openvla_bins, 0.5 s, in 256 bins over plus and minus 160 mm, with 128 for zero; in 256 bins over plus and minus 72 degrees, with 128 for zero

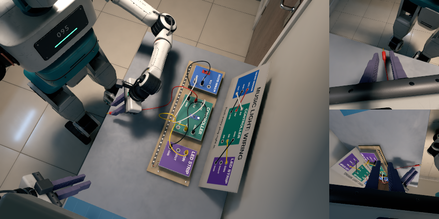R -252 225 812, 56 -4 82, -69 -57 45, 20. L -207 -3 1090, -61 33 72, -10 -93 34, 30. Camera 1071, 2 -35 -94

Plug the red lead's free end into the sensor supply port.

128 128 128 128 128 128 40 122 136 145 128 127 129 60
